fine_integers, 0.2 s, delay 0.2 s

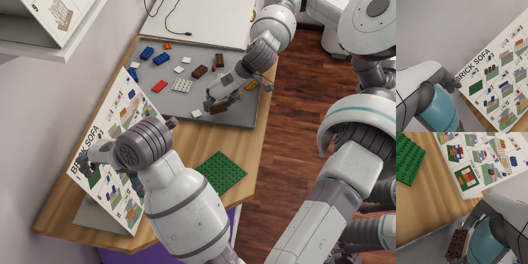R 587 43 54, 22 -19 -96, 65 76 0, 37, tips 22 18 153, 22 97 154, 9 54 80. L 579 605 303, 0 0 -100, -100 0 0, 119, tips 21 14 152, 30 -130 154, 6 -130 154. Base. Camera 107 1064 1183, 32 -58 -75, -87 -49 1
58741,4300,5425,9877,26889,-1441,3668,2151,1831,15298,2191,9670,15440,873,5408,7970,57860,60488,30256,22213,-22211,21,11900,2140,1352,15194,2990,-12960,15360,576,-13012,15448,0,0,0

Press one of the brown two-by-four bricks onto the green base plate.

58700,3647,5099,12593,28744,-84,2238,2226,3198,15122,2340,8300,15254,873,5635,7838,57854,60493,30245,22212,-22204,10,11900,2137,1352,15194,2990,-12960,15360,575,-13012,15448,0,3,1
